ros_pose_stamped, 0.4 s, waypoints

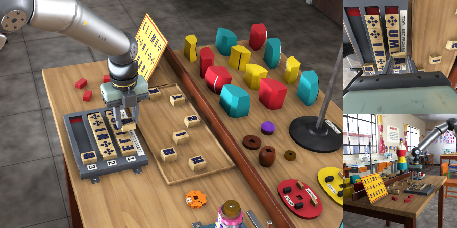R 533 136 860, 5 0 -100, 100 6 5, 35. Base. Camera 277 -789 1643, 30 73 -62, 94 -34 5
pose: {position: {x: 0.5327, y: 0.1355, z: 0.8596}, orientation: {x: 0.687, y: 0.726, z: 0.016, w: 0.018}}
gripper: {position: 0.0348}
base: {forward: 0.0000, left: 0.0000, turn_left: 0.000}

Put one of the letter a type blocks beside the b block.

pose: {position: {x: 0.4436, y: 0.1189, z: 0.8569}, orientation: {x: 0.701, y: 0.711, z: 0.031, w: 0.034}}
gripper: {position: 0.0258}
base: {forward: -0.0002, left: 0.0000, turn_left: 0.000}
